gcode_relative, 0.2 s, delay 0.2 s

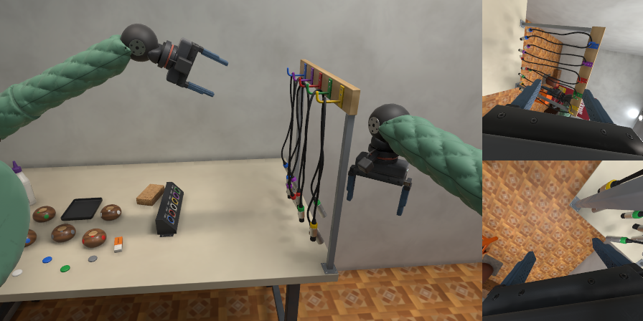R 850 -197 203, 0 0 -100, 0 100 0, 110. L 780 238 481, 65 -61 -45, 28 -36 89, 80. Camera 103 -313 644, 74 52 -43, 57 -82 -1

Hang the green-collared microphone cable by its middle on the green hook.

T1 G91 G1 X0.3 Y-0.2 Z-0.4
T2 G91 G1 X0.0 Y0.1 Z0.0
